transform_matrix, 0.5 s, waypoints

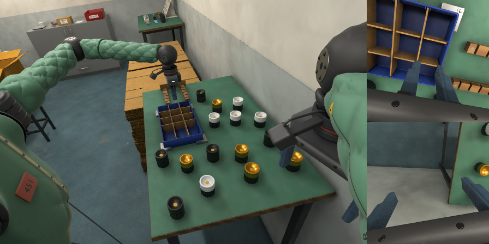R 654 -378 319, 0 0 -100, 0 100 0, 110. L 700 373 110, -1 -1 -100, 27 96 -1, 26. Base. Camera 396 -490 638, 29 74 -61, 89 -44 -12
right matrix: -1.000 0.001 -0.002 0.654 0.001 1.000 -0.001 -0.378 0.002 -0.001 -1.000 0.319; gripper: 0.110
left matrix: -0.964 0.268 -0.005 0.700 0.268 0.964 -0.006 0.373 0.004 -0.007 -1.000 0.110; gripper: 0.026
base: 0.000 0.000 0.000

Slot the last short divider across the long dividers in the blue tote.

right matrix: -1.000 0.001 -0.002 0.654 0.001 1.000 -0.002 -0.378 0.002 -0.002 -1.000 0.319
left matrix: -0.964 0.267 -0.001 0.766 0.267 0.964 -0.002 0.556 0.001 -0.002 -1.000 0.110
